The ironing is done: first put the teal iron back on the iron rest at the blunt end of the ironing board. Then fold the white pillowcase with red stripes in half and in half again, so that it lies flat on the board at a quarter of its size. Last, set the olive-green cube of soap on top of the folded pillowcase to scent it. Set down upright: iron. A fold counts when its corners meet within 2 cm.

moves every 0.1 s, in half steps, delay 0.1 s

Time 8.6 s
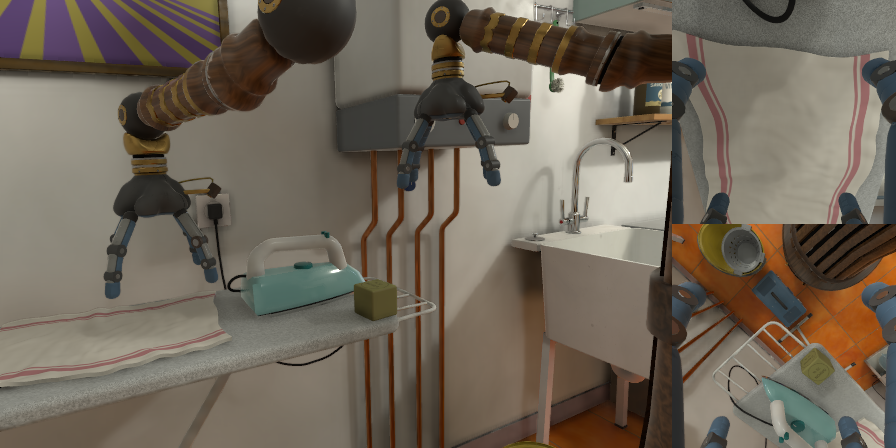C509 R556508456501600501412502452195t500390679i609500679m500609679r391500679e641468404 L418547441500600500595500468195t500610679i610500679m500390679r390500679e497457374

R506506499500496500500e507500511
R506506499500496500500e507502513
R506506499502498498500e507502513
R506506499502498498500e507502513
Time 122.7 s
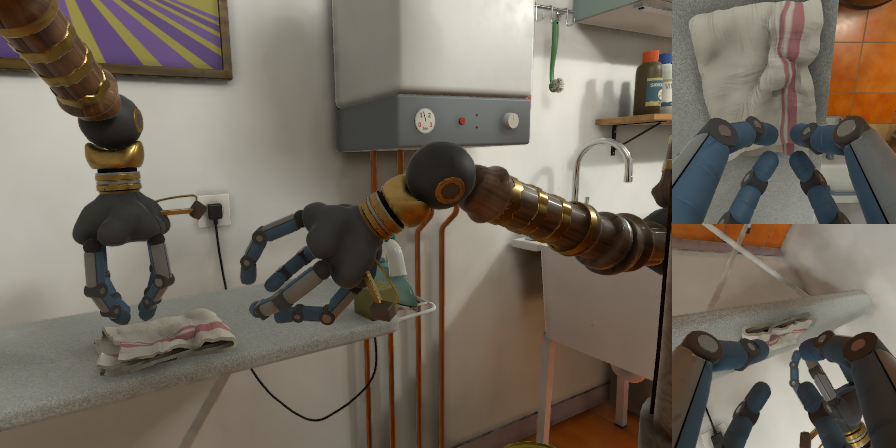C509 R477544391420556520442419495050t500465679i535500679m500535679r465500678e630534405 L421553406501600499595499468025t500522678i522500679m500478678r478500678e441432316

L487538527e490530533
L492532519e493524527
L497522510e496516518
L502518504
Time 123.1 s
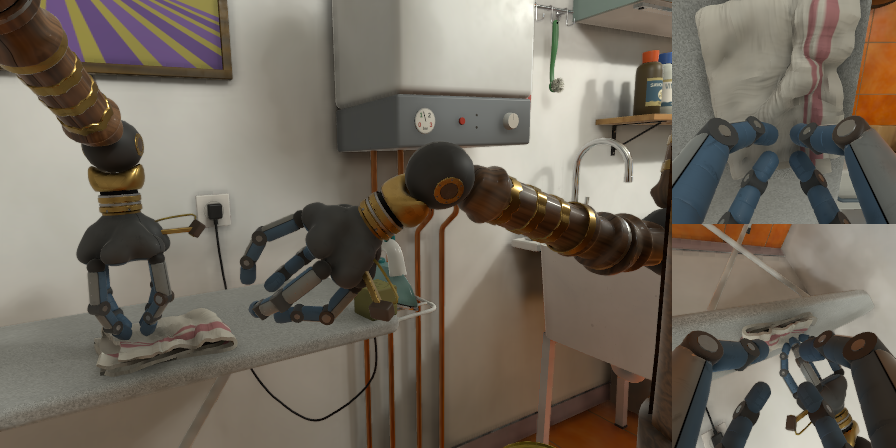C509 R476544392420556520442419495050t500465679i535500679m500535679r465500678e630534405 L419561411501600499595499468025t500522678i522500679m500478678r478500678e439438323

L502518500
L502516500
L502514500
L502508500
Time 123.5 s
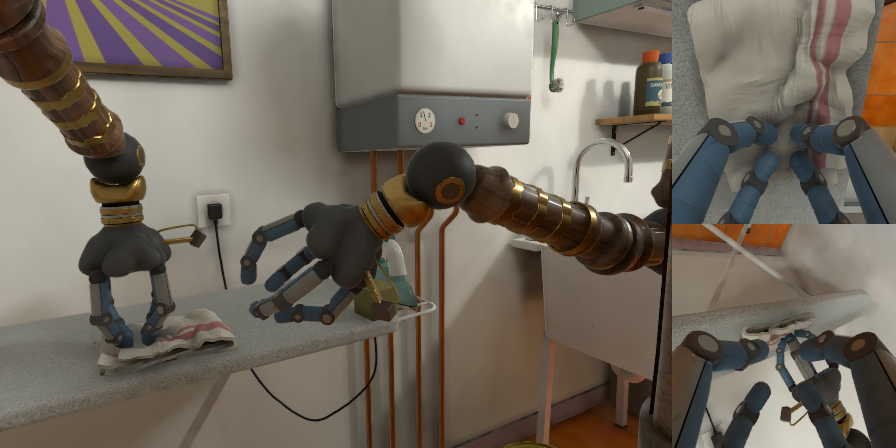C509 R477544391420556520442419495050t500465679i535500679m500535679r465500678e630534405 L419565411501600499595499468024t500522678i522500679m500478678r478500678e439441325

hold
Lt500498501i498500501m500501501r502500501
Lt500496501i496500501m500504501r504500501
Lt500495500i495500500r505500500
Lt500494500i494500500m500506500r506500500
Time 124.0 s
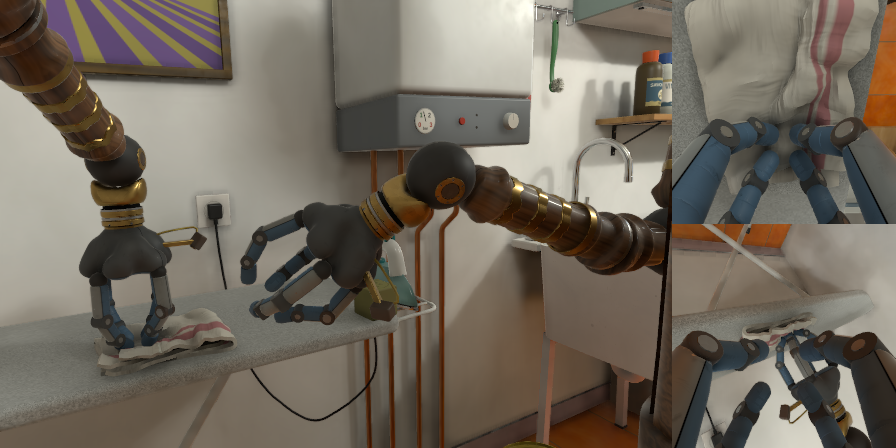C509 R477544392420556520442419495050t500465679i535500679m500535679r465500678e630534405 L418566411501600499595499468022t500521679i520500679m500479679r479500679e439442325

Lt500494499i493500499m500507499r507499499
Lt500494499i493500499m500507499r507499499
Lt500493499i493500499m500507499r507500499
Li493500499m500507499r507500499
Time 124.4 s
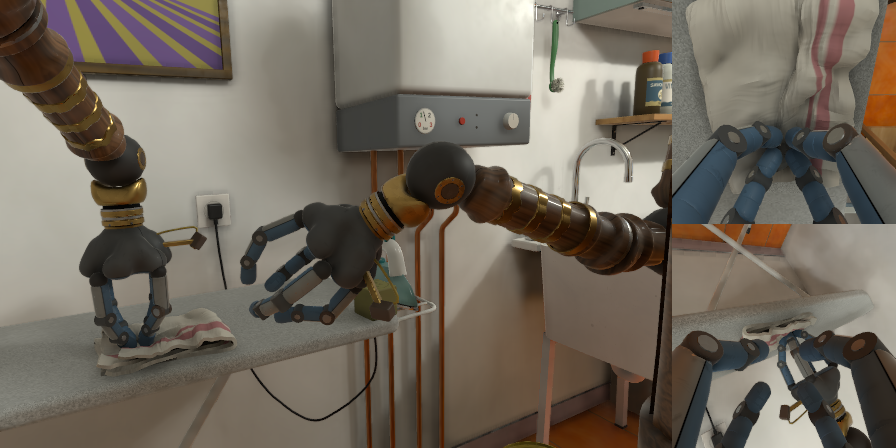C509 R477544392420556520442419495050t500465679i535500679m500535679r465500678e630534405 L418566412501600499595499468011t500515679i515500680m500484680r485500680e439442325

Lt500494500i493500499m500507499r507500499
Lt500493499i491500500m500508499r508500500
Lt500498499i496500498m500510500r509500500
Lm500510499r510500498
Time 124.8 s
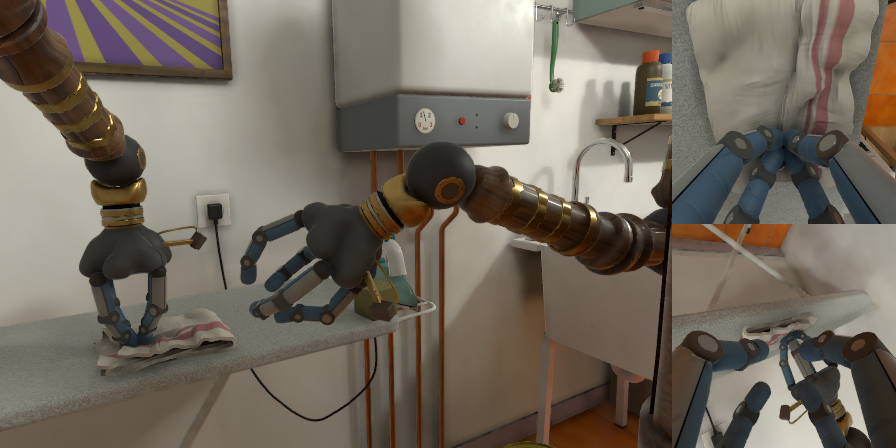C509 R477544392420556520442419495050t500465679i535500679m500535679r465500678e630534405 L418566412500600500595499468003t500511681i512500682m500488681r489500681e439442325

Lt500490495i484500493m500514491r515500492
Lt500477487i466500481m500530477r533499478
Lt500467478i453499465m499543461r547499462
Lt500466475i450500458m500546458r549500457
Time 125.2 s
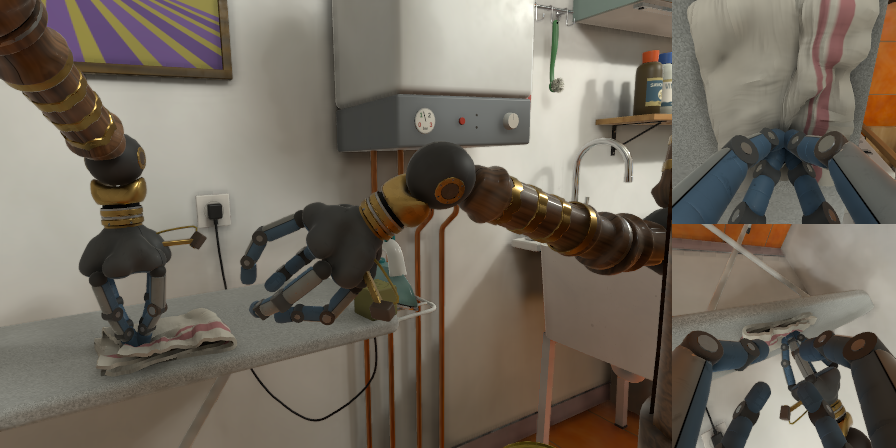C509 R477544392420556520442419495050t500465679i535500679m500535679r465500678e630534405 L418566412500600500595499468000t500510680i510500682m500491682r490500683e439442325

hold
hold
hold
Lm500545460r549500459
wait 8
L498492496
L495484493
L491482493
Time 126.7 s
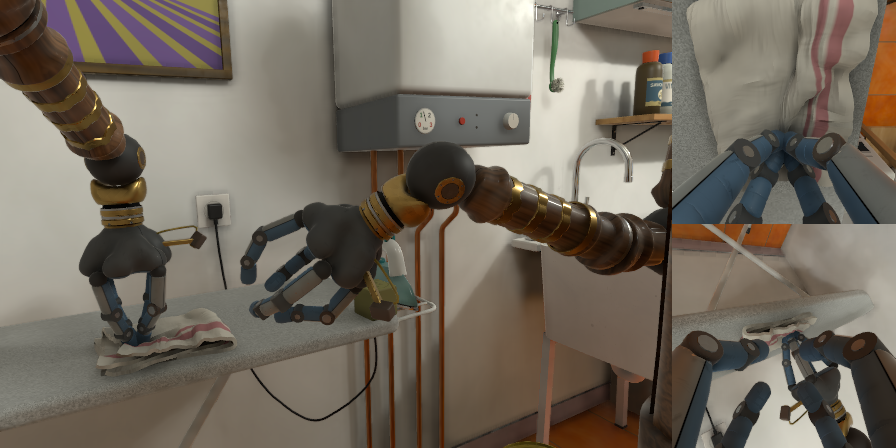C509 R477544392420556520442419495050t500465679i535500679m500535679r465500678e630534405 L418565411501600500595499468000t500508680i509500682m500491681r491500682e439442324

L489482491
L487486491
L487490491
hold
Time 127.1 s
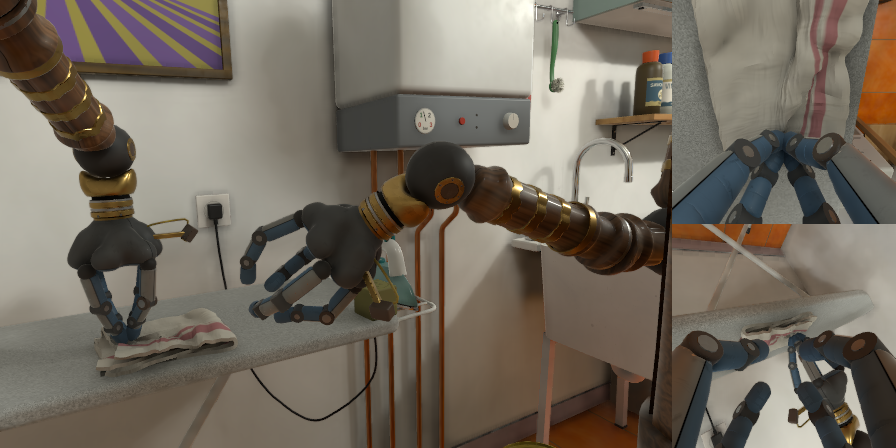C509 R477544392420556520442419495050t500465679i535500679m500535679r465500678e630534405 L415562410501600500595499468000t500508680i509500682m500490681r491499682e439440323

hold
L502498500
Lt500476485i465500472m500535474r535501472
Lt500476485
Lt500479486i468500475m499532476r532500475
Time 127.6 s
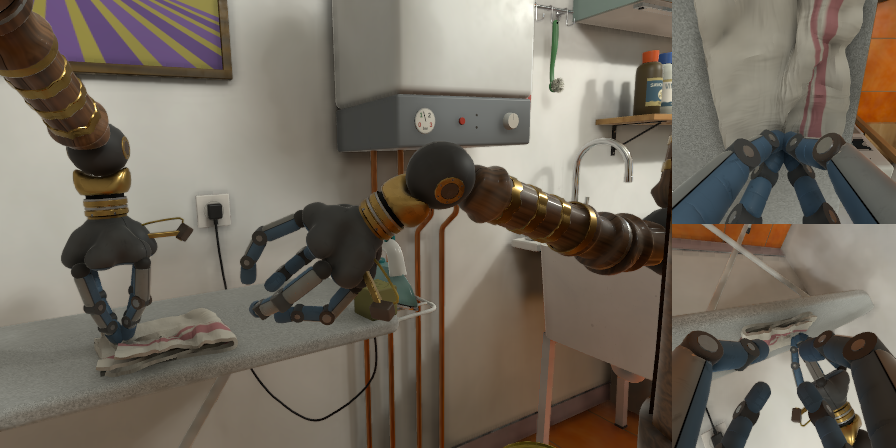C509 R477544392420556520442419495050t500465679i535500679m500535679r465500678e630534405 L414562409501600499595499468000t500508680i509499682m500490681r491499682e439440322

Lt500485490i476500483m499524483r524500483
Lt500489492i481500487m499519487r519500487
Lt500491494i483500489m499517489r517500489
Lt500495497i490499494m500510494r510501494
L498498498t500497498i493499496m500507496r507501496
L491498493
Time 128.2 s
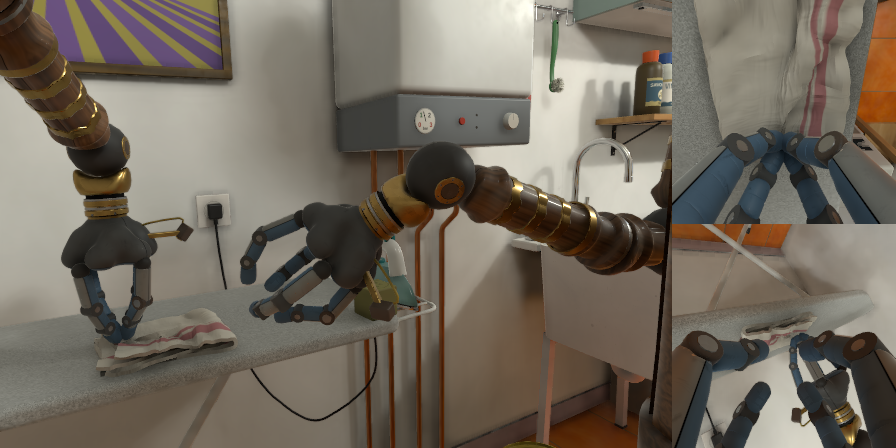C509 R477544392420556520442419495050t500465679i535500679m500535679r465500678e630534405 L414562409501600499595499468000t500508679i511499681m500489681r489499681e439440322

L487498489r508501495e500498498
L485498488t500497497m499508495e500496498
L489498491
Lt500497498i493499496m499507496
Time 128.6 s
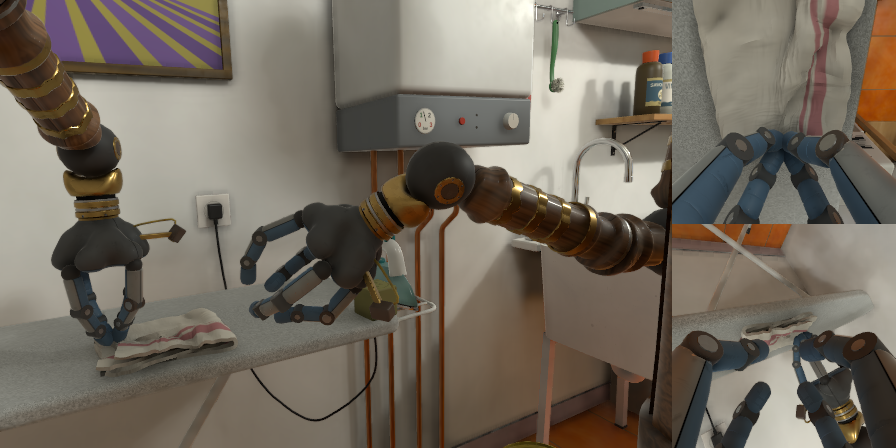C509 R477544392420556520442419495050t500465679i535500679m500535679r465500678e630534405 L411562407501600499595499468002t500509679i511499681m500488680r488499681e439439322

Lr507501496
Li494500496m499507496
hold
L504492498t500499499i496499497m499505497r505501497
L510482499t500506499i504499498m499496498r497501498
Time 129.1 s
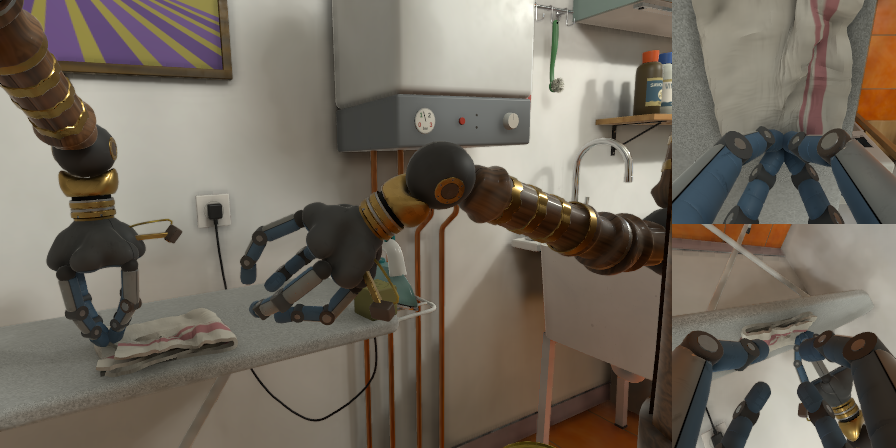C509 R477544392420556520442419495050t500465679i535500679m500535679r465500678e630534405 L410562407501600499595499468002t500510678i512499680m499488680r488499681e440439322

L516476498t500515500i513499499m499487499r487501499
L525480495t500517500i516499500m499484500r485501499
L533488493t500511501i513500501m500488501r488500500
L539496494t500504500i506501500
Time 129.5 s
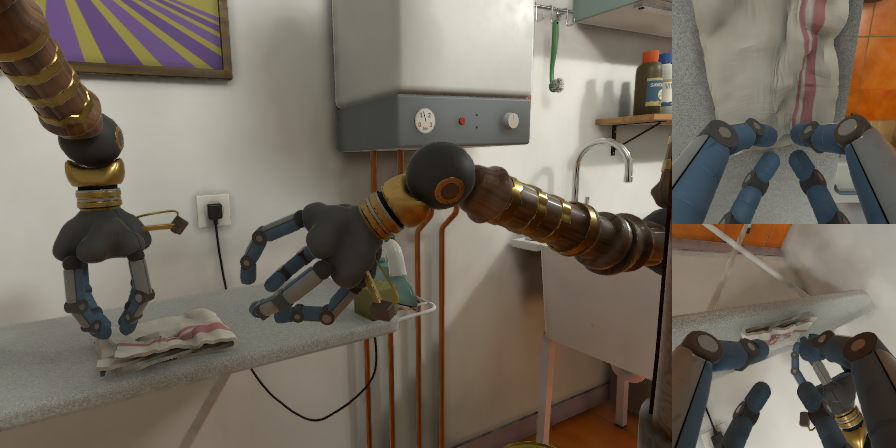C509 R477544392420556520442419495050t500465679i535500679m500535679r465500678e630534405 L414558406500600500595500468029t500525678i524498679m499476679r477500679e440436320

L537502496i501501500m501499500r499500500
L531506495t500499500i499501500m501501500e503502494
L523508496e500502500
L512510497t500499500r501500500
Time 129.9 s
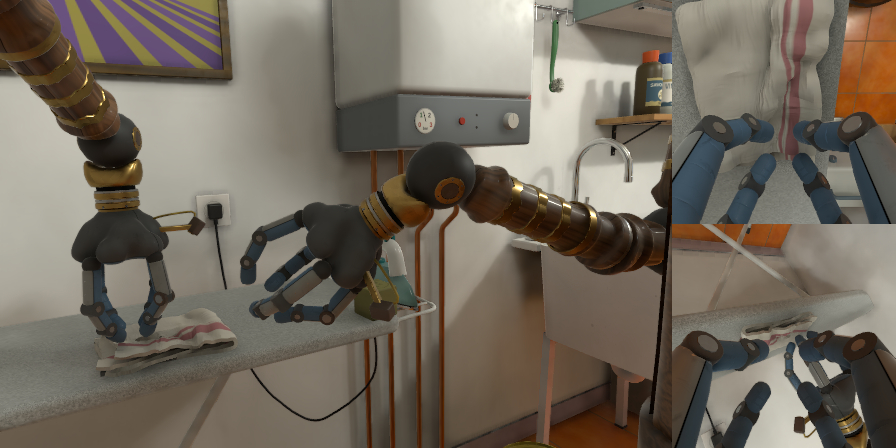C509 R477544392420556520442419495050t500465679i535500679m500535679r465500678e630534405 L421559405500600500595500468033t500526678i526499679m499474679r474500679e441436318

L508514499t500499500i499500500m500501500
L504516498
L504516498i499501500r501500500
L502516500t500499501i499501500m501501500
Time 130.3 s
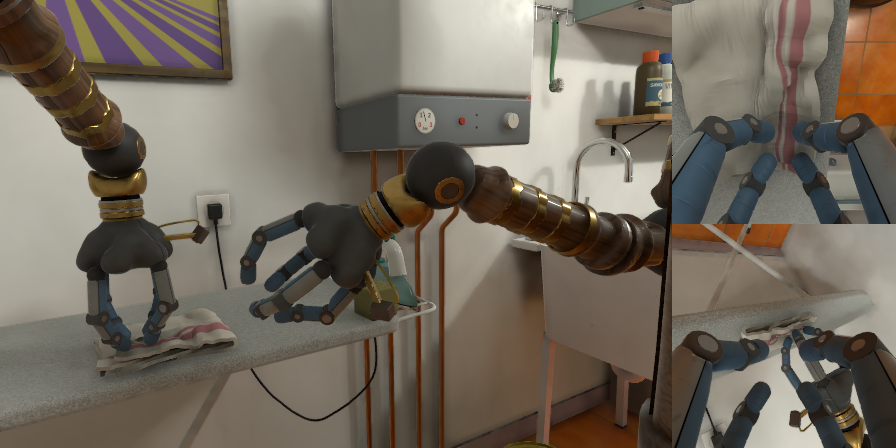C509 R477544392420556520442419495050t500465679i535500679m500535679r465500678e630534405 L422563405501600499595499468031t500525678i526499679m499475679r475500679e441438318

L502512500
Lt500499500i498500499m500502499r502500499
Lt500496498i492500497m500507497r507500497
L504498498t500491496i486500494m500514494r514500494
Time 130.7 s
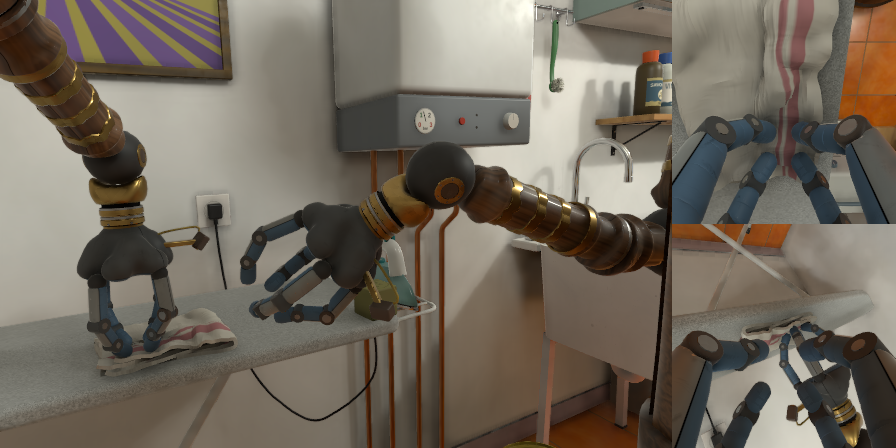C509 R477544392420556520442419495050t500465679i535500679m500535679r465500678e630534405 L422565405501600499595499468029t500524679i524500679m500476679r476500679e441440319

Lt500483491i475500486m500525486r525500486
Lt500476485i467500476m500533477r533500477
Lt500479486i471500478m500529478r529499478
Lr526499480
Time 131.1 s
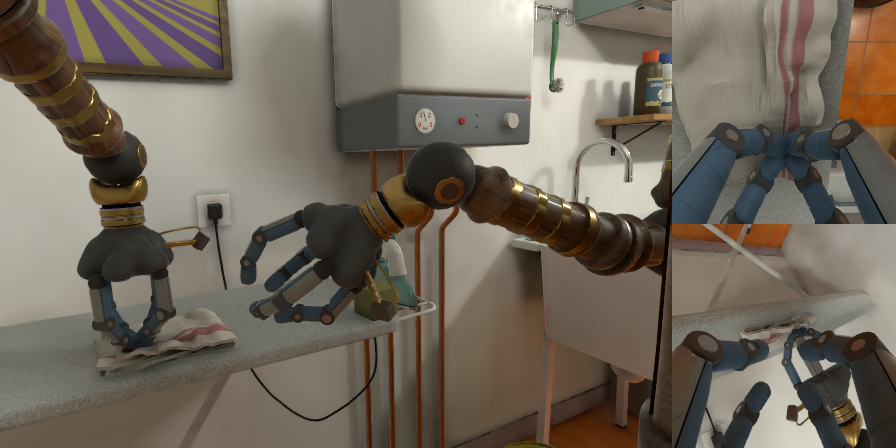C509 R477544392420556520442419495050t500465679i535500679m500535679r465500678e630534405 L422565405501600499595499468002t500512673i509501672m500490673r492501671e441440318

hold
Li473499479m500528479
hold
Lm500528478r526499480
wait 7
L498490498
L495482493
L491482491
L489486491
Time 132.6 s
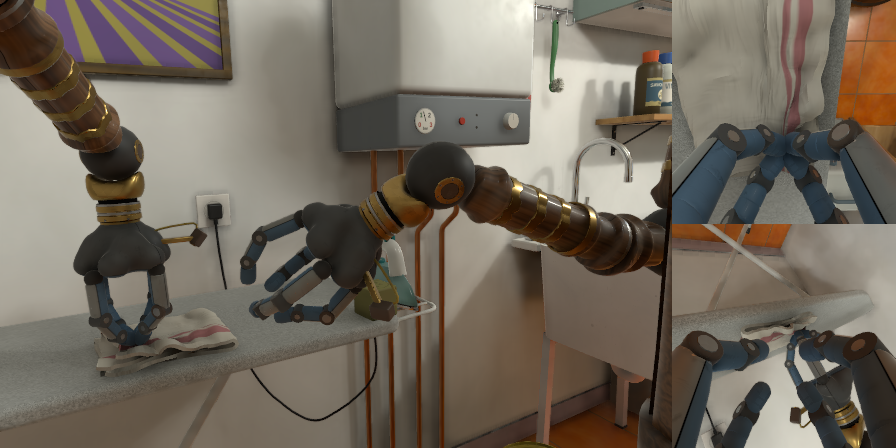C509 R477544392420556520442419495050t500465679i535500679m500535679r465500678e630534405 L421563404501600499595499468002t500512673i509501672m500490673r492501672e441439318

L489490489
L489492489
L493496493
hold
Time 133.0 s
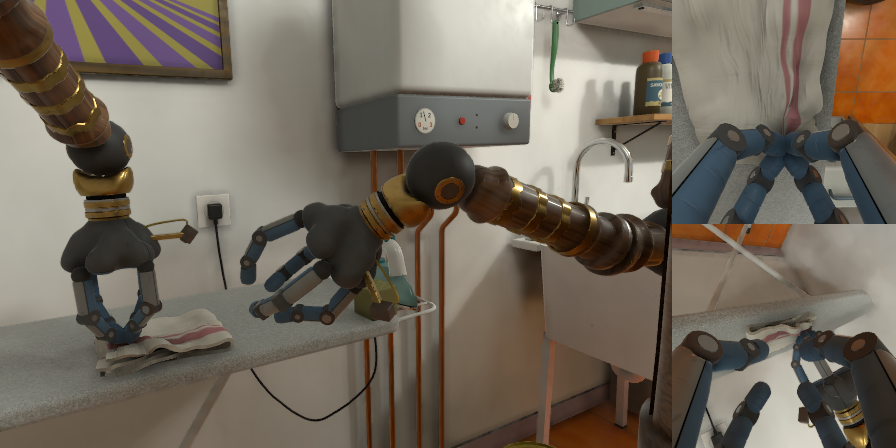C509 R477544392420556520442419495050t500465679i535500679m500535679r465500678e630534405 L418561402501600500595499468002t500512673i509501672m500490673r492501672e442438316

hold
hold
L500502502e497498506
L496508504
L494512503
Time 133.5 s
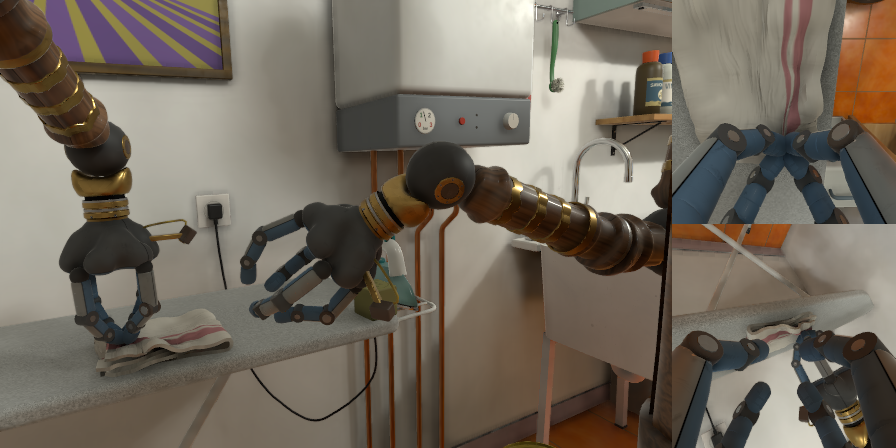C509 R477544392420556520442419495050t500465679i535500679m500535679r465500678e630534405 L417562403501600500595499468002t500512673i509501672m500490673r492501672e441438317

L496512504
Lt500489493i482499487m500519487r517499488
Lt500503501i502499500m500499500r498499501
Lt500513505i516499506m500485506r483499507
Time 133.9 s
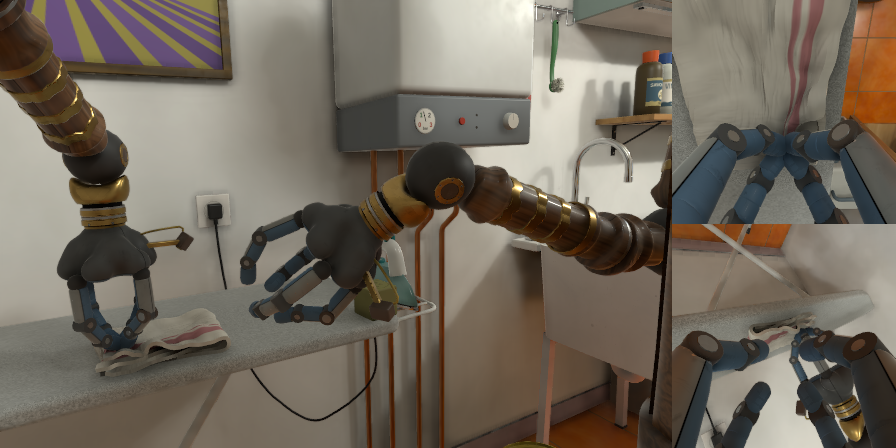C509 R477544392420556520442419495050t500465679i535500679m500535679r465500678e630534405 L416564403501600499595499468002t500512673i509501672m500490673r492501672e441440318

Lt500515505i519499507m500482506r481498507
Lt500510504i516499506
Li507499502m500493502r493500502
hold
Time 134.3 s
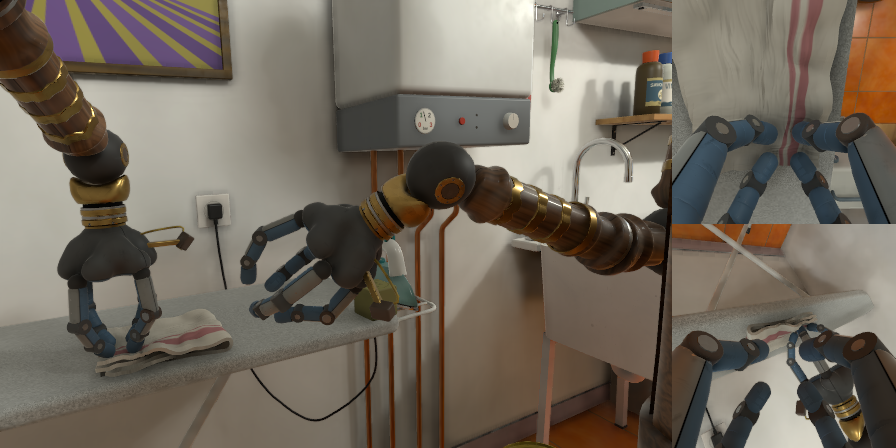C509 R477544392420556520442419495050t500465679i535500679m500535679r465500678e630534405 L416564403501600499595499468032t500526679i525500678m500475678r475500678e441440318

hold
hold
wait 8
L502486498
L502472500500502500500t500503499i502500500m500498500r498500500
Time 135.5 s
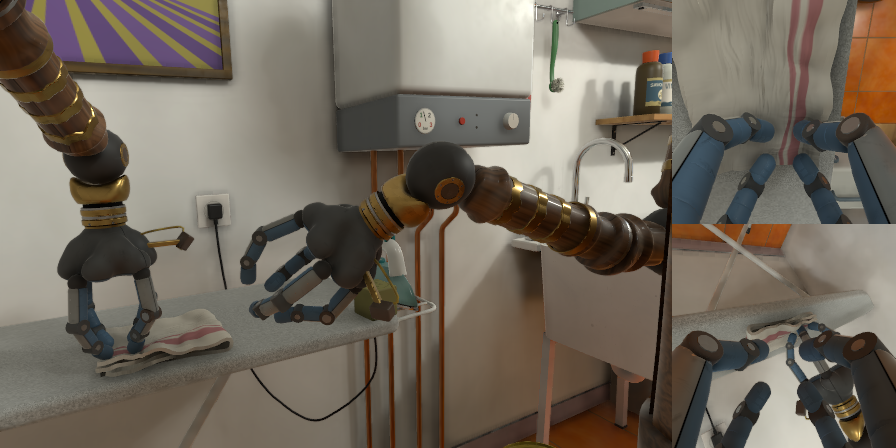C509 R477544392420556520442419495050t500465679i535500679m500535679r465500678e630534405 L416564403501600499595499468034t500527679i527500679m500473679r473500679e441440318

L504464502t500508499i508500500m500492500r492500500
L510462505500504500500t500513500i513500500m500487500r487500500
L521458512500506500500t500515500i516500500m500484500r485500500e496472504
L528452519500506500500r489500500
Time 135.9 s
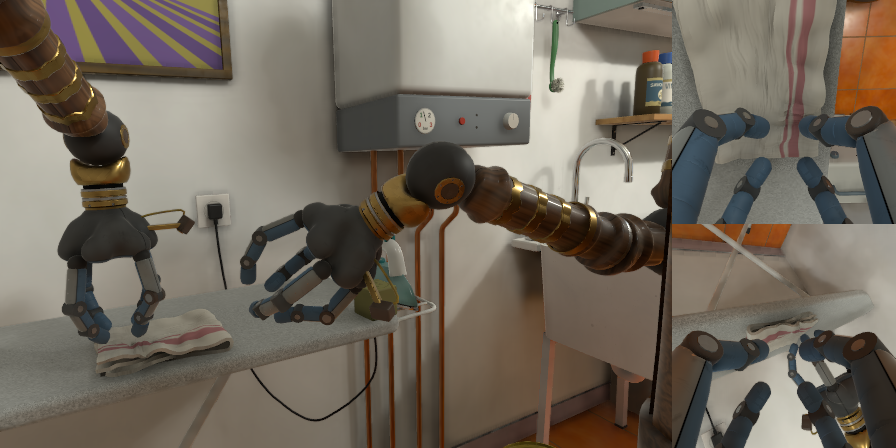C509 R477544392420556520442419495050t500465679i535500679m500535679r465500678e630534405 L417557404501600499594499465054t500537679i536500679m500464679r464500679e441436317

L533448526500506500500t500505500
L537450528500506500500m500498500
L530460521500506500500
L521474514
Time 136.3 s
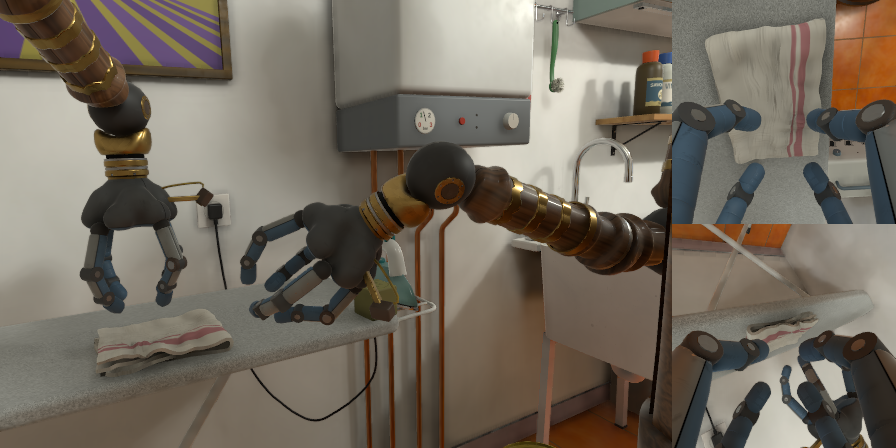C509 R477544392420556520442419495050t500465679i535500679m500535679r465500678e630534405 L424546410500600500592500461070t500545679i545500679m500455679r456500679e440429319

L512486505
hold
hold
hold
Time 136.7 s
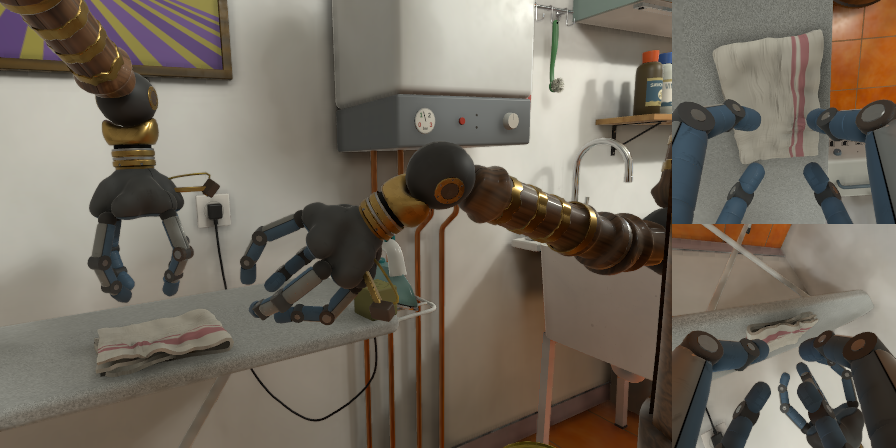C509 R477544392420556520442419495050t500465679i535500679m500535679r465500678e630534405 L425544411500600500592500460070t500545679i545500679m500455679r456500679e440427319

R519496508504498498500 L515498506500504500500t500506500i506500500m500494500r494500500e497498506
R538496518509498495500 L531498511500506500500t500511500i511500500m500489500r488500500e495494510
R559494532513496489500e528506519 L550496517500510500500t500511500i511500500m500488500r488500500
R576492542518494486500 L564494523500512500500t500507500
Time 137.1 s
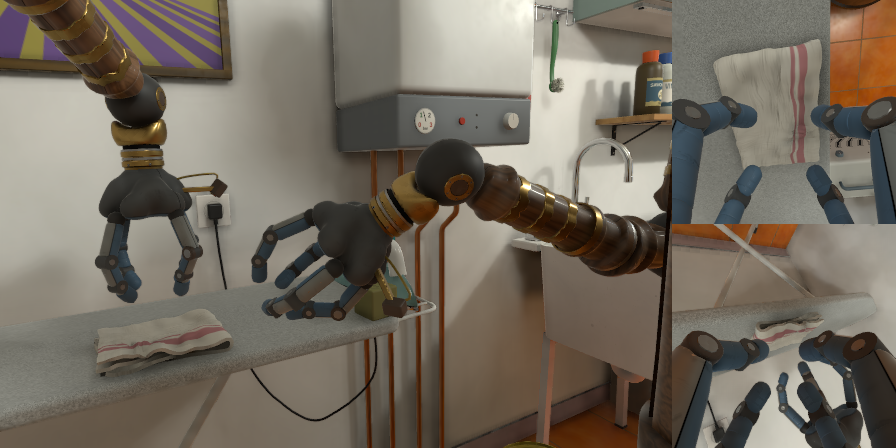C509 R482544394421558521440421490050t500465679i535500679m500535679r465500678e632536406 L429544413500600500590499457085t500553679i552500679m500448679r448500679e439426320

R585490547520494484500 L573494528500514500500
R589496548522494480500 L583500529500518500500
R589492550524496480500 L583496529500518500500
R589494550524496482500 L583496529500518500500
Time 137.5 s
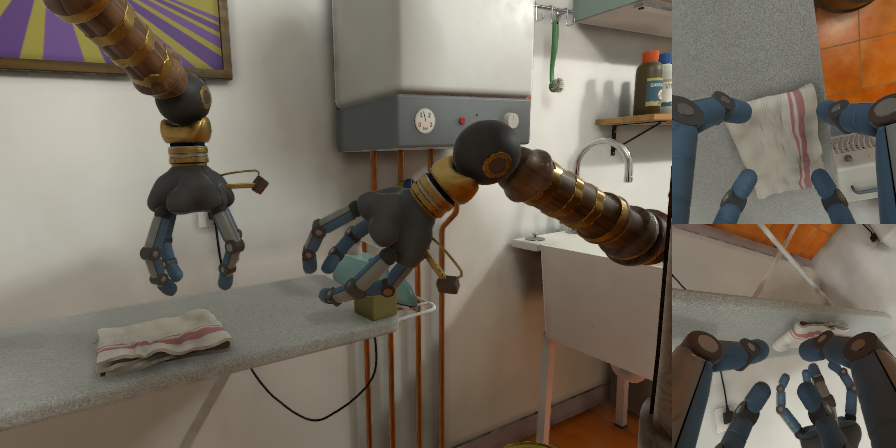C509 R501542405428564526431432476050t500465679i535500679m500535679r465500678e643536412 L446543419500600500584500446095t500557679i557500679m500443679r443500679e437427326

R589494554522494482500 L583496529500516500500e489512543
R586494557522494480500 L583496531500516498500e489510549
R586496559522496480500 L583496531500518498500e489510549
R584496559524496480500 L583496529500518500500e490514555
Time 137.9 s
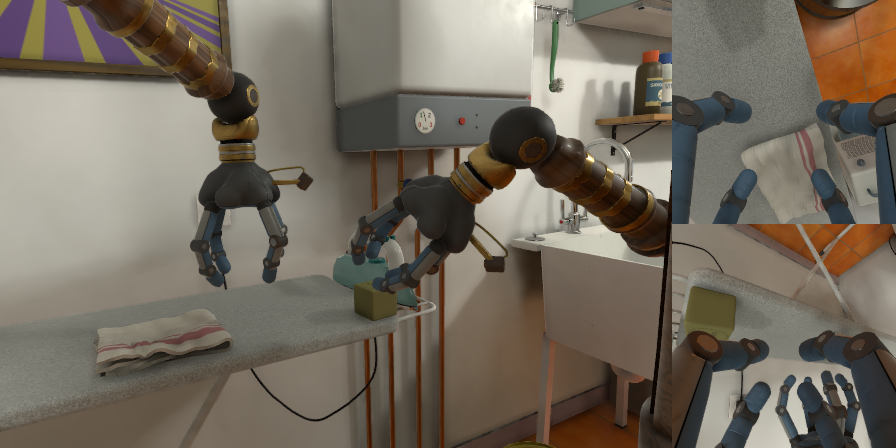C509 R520541417435568534424447462050t500465679i535500679m500535679r465500678e656536418 L464543426500600500577500436095t500557679i557500679m500442679r443500679e435429335

R582496561524494480500e549492531 L583496529500518500500e492516559
R582496563522494480500 L585496529500516500500e492520559
R582496565522496482500 L583496529500516500500e495522566
R581496567524496482500 L583496531500518498500e498522572
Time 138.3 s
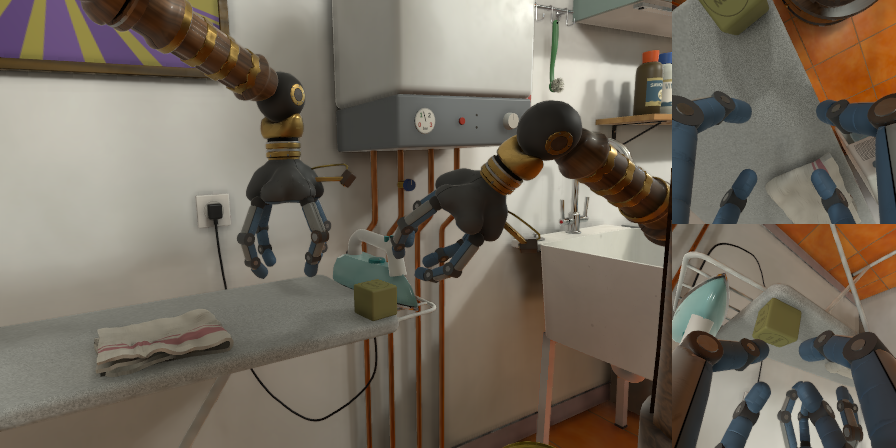C509 R538541431443570542420465450050t500465679i535500679m500535679r465500678e668535424 L482542433500600500568500427095t500557679i557500679m500442679r443500679e433433348

R577496569524494480500 L583496531500518498500e500518576
R573496572524494480500 L583496531500516500500e504522581
R566494577522496482500 L583496529500518500500e507526581
R562492581522496482500 L581496529500518500500e511520586
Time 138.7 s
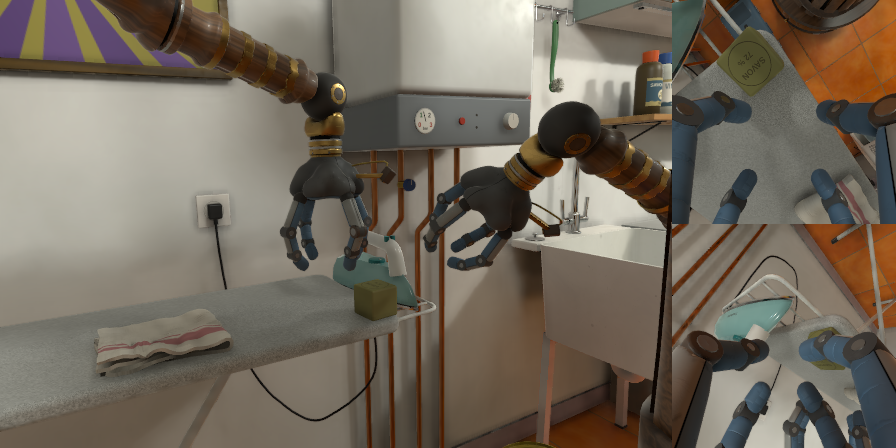C509 R554540447450569552420486442050t500465679i535500679m500535679r465500678e682531431 L500542440500600499557499418095t500557679i557500679m500442679r443500679e433437365

R556492576522494482500 L576498526502516500500e514518580
R551492570520496484500 L568498523502512500500
R538494554515498490500 L550496517500510498500
R526494535511498493500 L533496510
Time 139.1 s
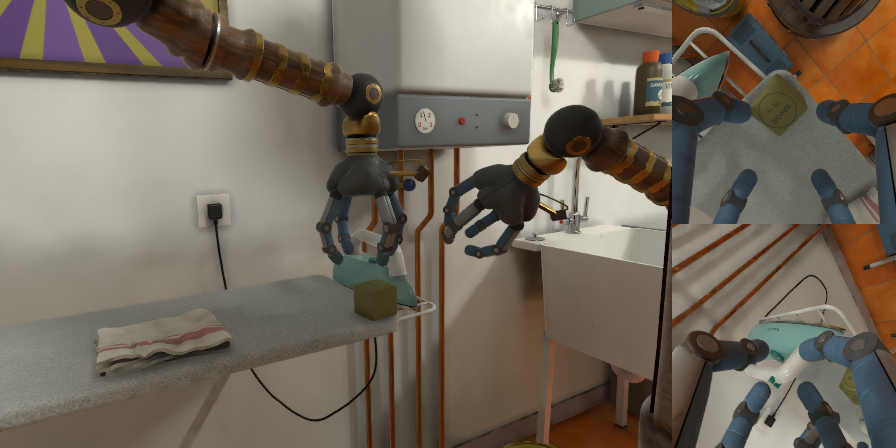C509 R566538464457567560422505438050t500465679i535500679m500535679r465500678e692527437 L515541446500600500548500412095t500557679i557500679m500442679r443500679e436442383

R514496516 L516498502500504500500
R506498505502500498500
hold
hold
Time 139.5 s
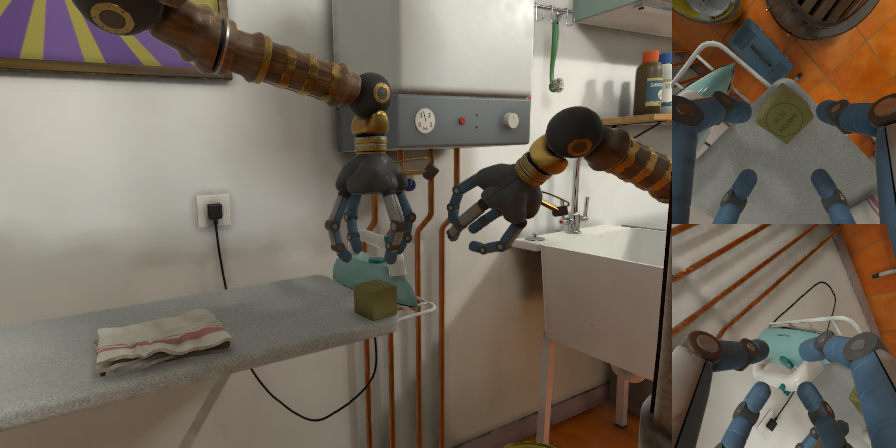C509 R568538467457566562423509437050t500465679i535500679m500535679r465500678e696525438 L518541446500600500545500411095t500557679i557500679m500442679r443500679e437443387

hold
hold
R500500498
hold
hold
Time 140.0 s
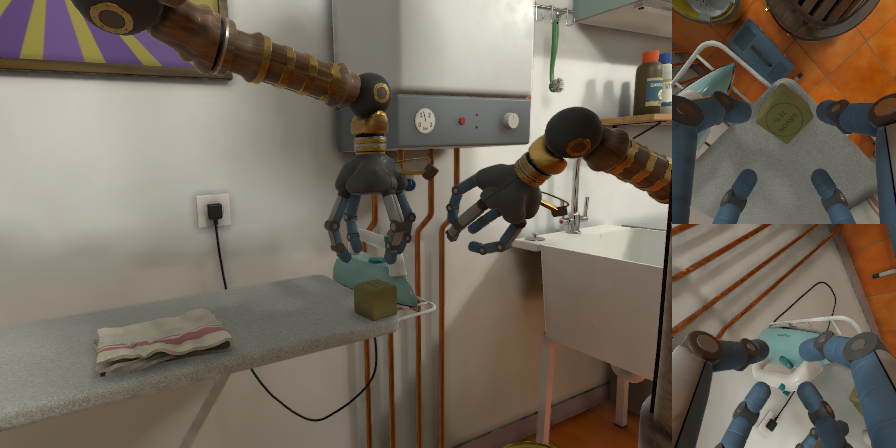C509 R568538467458566562423509437050t500465679i535500679m500535679r465500678e695525438 L518541446500600500545500411095t500557679i557500679m500442679r443500679e437443387

hold
L502516500500494500500
L502534500500490500500
R502500498 L502548498500488500500e506532499
L502554498500486500500
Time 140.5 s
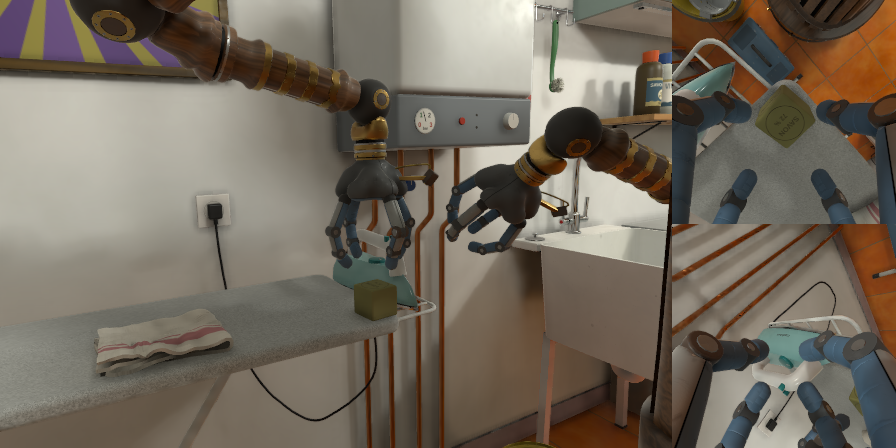C509 R568538467458566562423509437050t500465679i535500679m500535679r465500678e695525438 L518545446500600499549499413095t500557679i557500679m500442679r443500679e438446387

L502550498500490500500
L502540498
L500534500
L502534498
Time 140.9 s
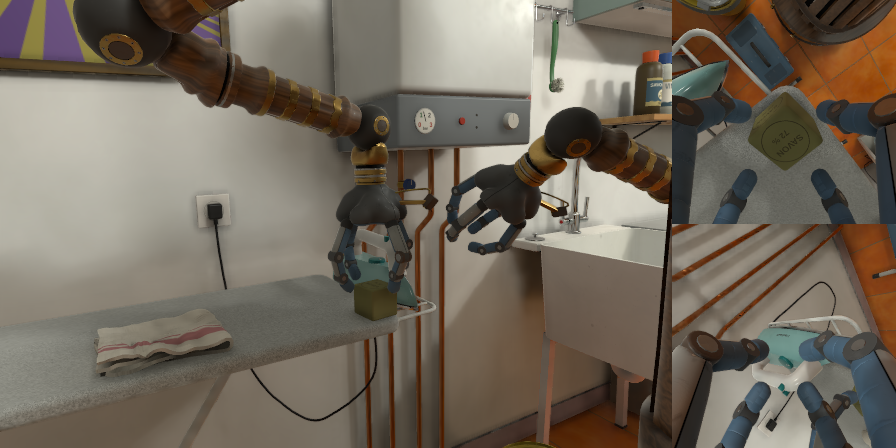C509 R568538467458566562423509437050t500465679i535500679m500535679r465500678e695525438 L518556446500600499555499416095t500557679i557500679m500442679r443500679e440454386

L502532498
L502526498
L502514498e504506504
Le501498506
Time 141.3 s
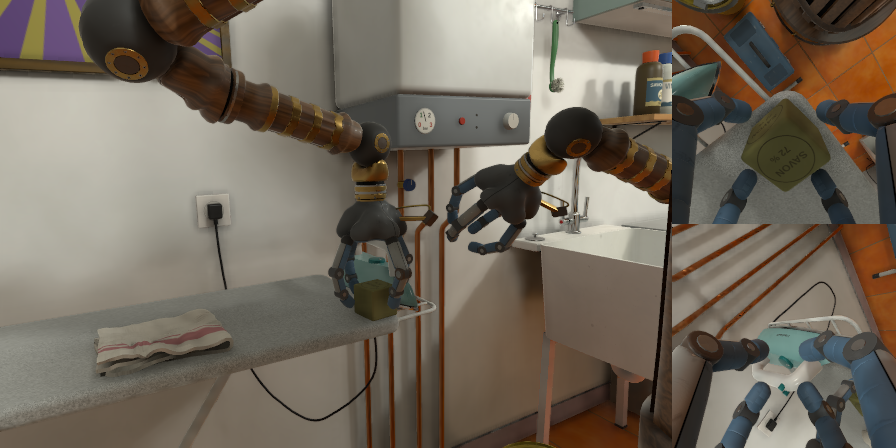C509 R568538467458566562423509437050t500465679i535500679m500535679r465500678e695525438 L518563446501600499555499416095t500557679i557500679m500442679r443500679e441458386

L502498500
Lt500497500i497500500m500503500r503500500
Lt500492500i492500500m500508500r508500500
Lt500488500i488500500m500512500r512500500
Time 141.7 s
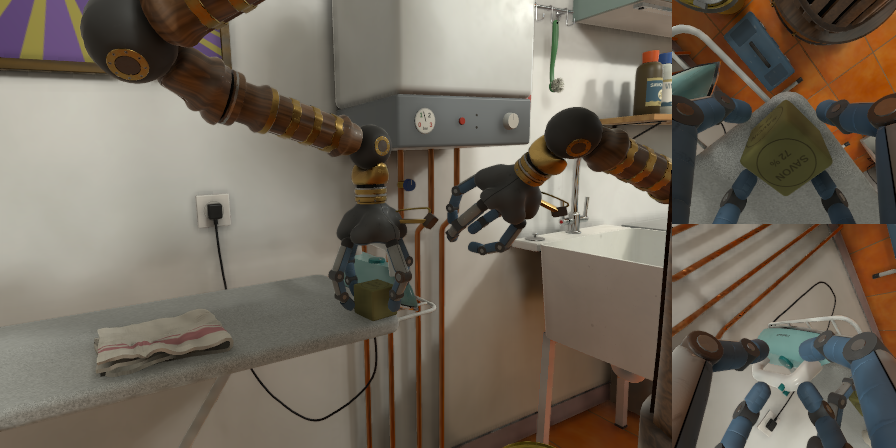C509 R568538467458566562423509437050t500465679i535500679m500535679r465500678e695525438 L518564447500600499555499416094t500557679i556500679m500443679r443500679e441458386

Lt500488500i488500500m500512500r512500500
Lt500488500i488500500m500512500r512500500
Lt500488500i488500500m500512500r512500500
Lt500499500i492500500m500508500r508500500
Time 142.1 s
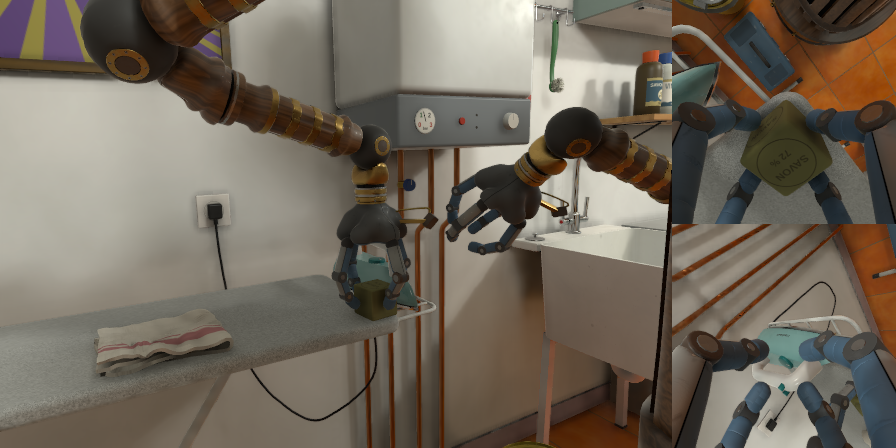C509 R568538467458566562423509437050t500465679i535500679m500535679r465500678e695525438 L518564447501600499555499416067t500543679i543500679m500456679r457500679e441458386

Lt500498498i497500498m500503498r503500498
Lt500494496i491501495m500509495r509500495
Lt500488495i485500493m500514493r514499493
Lt500490496
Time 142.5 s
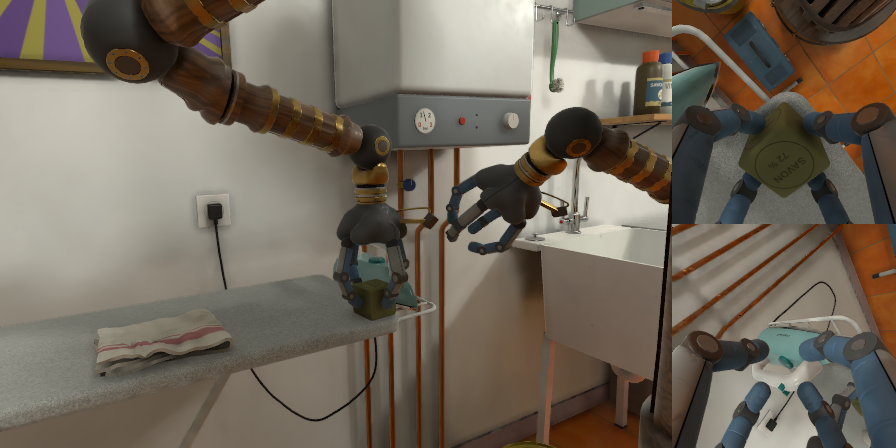C509 R568538467458566562423509437050t500465679i535500679m500535679r465500678e695525438 L518564447501600499555499416058t500539678i539500678m500461678r461500678e441458386

Lr513500494
Li486501494
hold
Lr513500495
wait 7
L502478498
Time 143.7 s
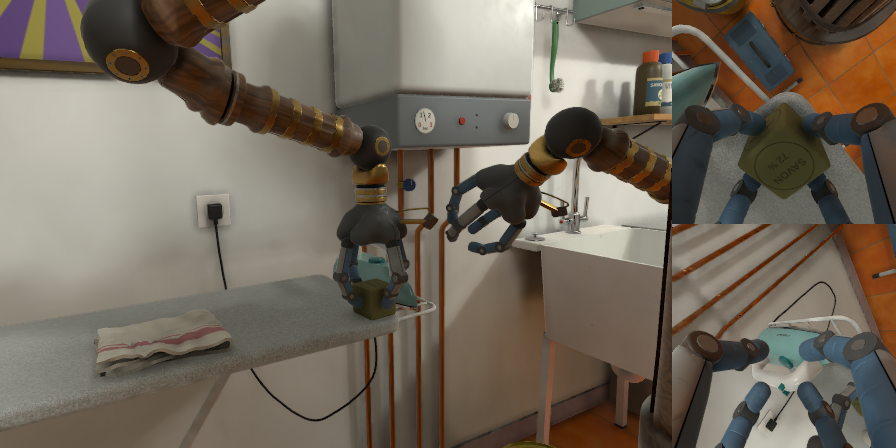C509 R568538467458566562423509437050t500465679i535500679m500535679r465500678e695525438 L518564447501600499555499416057t500538678i538500678m500462678r462500678e441458386

L502458498
L498446498
L492440495e487460493
L481444490e486454484
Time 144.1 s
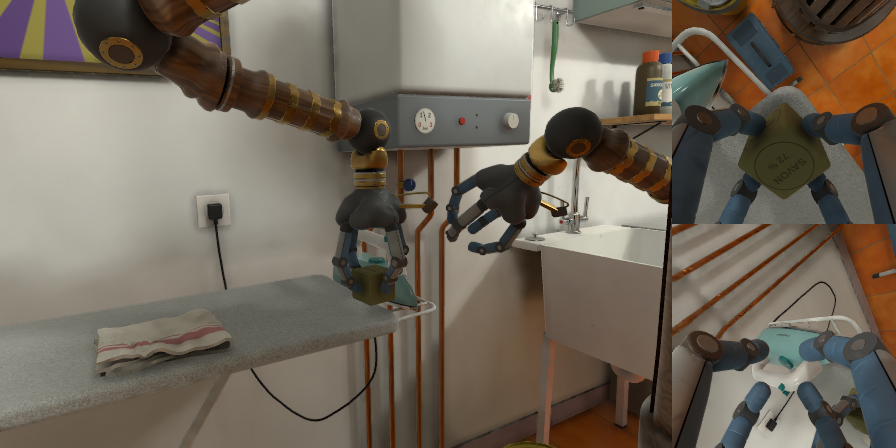C509 R568538467458566562423509437050t500465679i535500679m500535679r465500678e695525438 L517555446500600500555499416057t500538678i538500678m500462678r462500678e440454386

L469454487e483456470
L446468480500502500500e479454448
L423476472500504500500e480450427
L409484464500504500500e483448416
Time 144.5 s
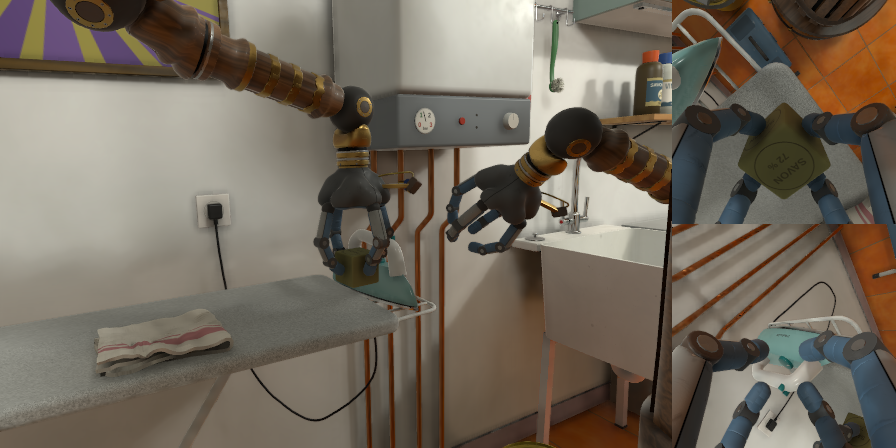C509 R568538467458566562423509437050t500465679i535500679m500535679r465500678e695525438 L507547443500600500554500416057t500538678i538500678m500462678r462500678e436444378

L405490464500504500500e487450414
L403494464e493458415
L401494463500502502500e498460421
L403492464500504502500e501456430
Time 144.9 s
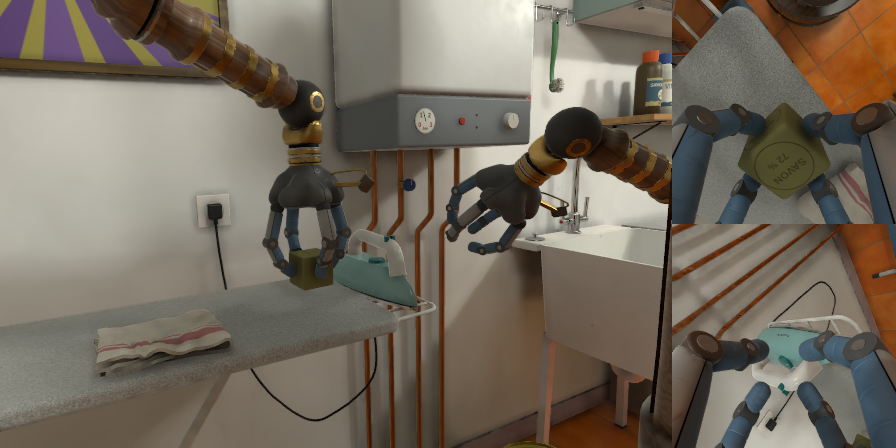C509 R568538467458566562423509437050t500465679i535500679m500535679r465500678e695525438 L486545435501600500552499414057t500538678i538500678m500462678r462500678e433434358

L403492464e505460434
L403492464500504502500m501512495r513501495e507464438
L403492464e508468441
L403492464500502500500e510468447
